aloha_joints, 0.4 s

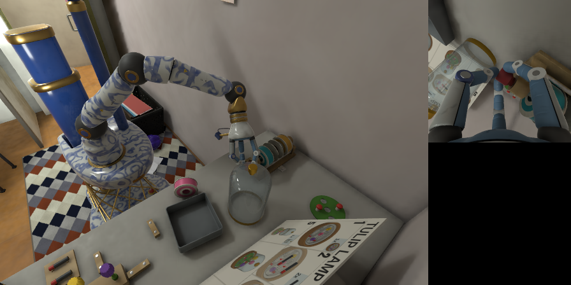R joints -36 40 9 73 -53 68 -10, 616 263 57, 55 -41 -72, 36 90 -23, 15, tips 0 -9 144, 18 5 146, -17 7 147. Torso joints 287. Camera 862 -148 611, -50 53 -69, 73 68 -1
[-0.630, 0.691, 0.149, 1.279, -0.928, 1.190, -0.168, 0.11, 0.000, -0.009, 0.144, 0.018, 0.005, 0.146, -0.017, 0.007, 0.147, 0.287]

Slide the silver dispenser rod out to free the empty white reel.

[-0.578, 0.586, 0.130, 1.466, -0.944, 1.096, -0.137, 0.00, 0.000, -0.002, 0.139, -0.004, -0.001, 0.135, 0.007, -0.003, 0.134, 0.288]
